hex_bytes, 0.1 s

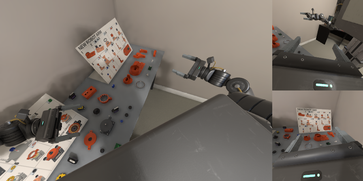R 259 397 472, -77 7 63, 58 -31 75, 110. L -239 399 134, 97 7 25, 25 0 -97, 110. Base. Camera 714, 0 82 57, 100 0 0

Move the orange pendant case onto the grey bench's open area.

800800800800800800000800800800800800800000894800800
